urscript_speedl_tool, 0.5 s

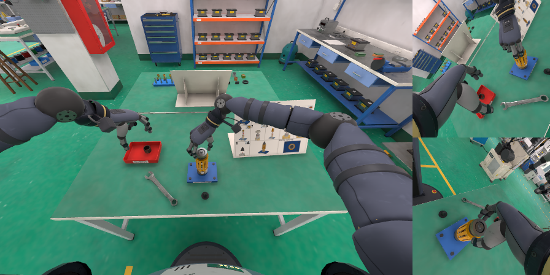R -18 499 368, 0 100 0, -87 -1 -50, 53, tips 15 12 125, 24 81 126, 6 80 126, -10 40 66, -21 39 59. L -239 374 337, 0 100 0, -49 0 -87, 80, tips 15 1 125, 24 -94 126, 6 -94 125, -10 -41 67, -21 -39 60. Base. Head 0 48. Camera 684, 0 74 67, 100 0 0

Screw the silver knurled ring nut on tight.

speedl(in_tool([0.000, 0.000, 0.000, 0.00, 0.00, -1.96]), a=5) # right
rq_move(113) # right
set_thumb([0.000, 0.000, 0.000]) # right
set_index([0.000, 0.000, 0.000]) # right
set_middle([0.000, 0.000, 0.000]) # right
set_ring([0.000, 0.000, 0.000]) # right
set_little([0.000, 0.000, 0.000]) # right
speedl(in_tool([0.000, 0.000, 0.000, 0.00, 0.00, 0.00]), a=5) # left
rq_move(41) # left
set_thumb([0.000, 0.000, 0.000]) # left
set_index([0.000, 0.000, 0.000]) # left
set_middle([0.000, 0.000, 0.000]) # left
set_ring([0.000, 0.000, 0.000]) # left
set_little([0.000, 0.000, 0.000]) # left
set_base([0.000, 0.000, 0.000])
set_head([0.00, 0.00])
